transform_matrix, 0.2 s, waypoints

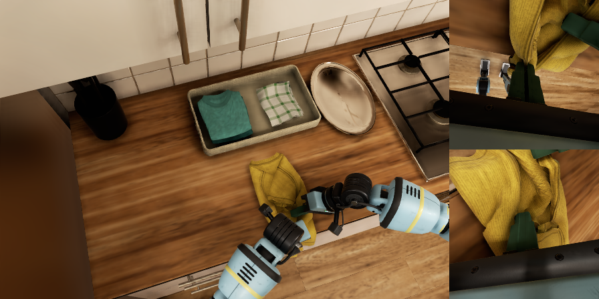R 640 37 927, 11 60 -79, 14 78 61, 0. L 566 88 945, 2 -26 -97, 9 -96 26, 2. Base. Camera 448 320 1944, 40 -13 -91, -29 -96 1
right matrix: -0.984 0.145 0.105 0.640 0.179 0.778 0.603 0.037 0.006 0.612 -0.791 0.927; gripper: 0.000
left matrix: 0.996 0.088 0.018 0.566 0.089 -0.963 -0.256 0.088 -0.005 0.256 -0.967 0.945; gripper: 0.002
base: 0.000 0.000 0.000

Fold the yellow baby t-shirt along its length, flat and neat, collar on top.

right matrix: -0.984 0.145 0.104 0.640 0.179 0.778 0.602 0.037 0.006 0.611 -0.792 0.926
left matrix: 0.997 0.080 0.013 0.567 0.081 -0.968 -0.237 0.088 -0.006 0.237 -0.971 0.941; gripper: 0.000
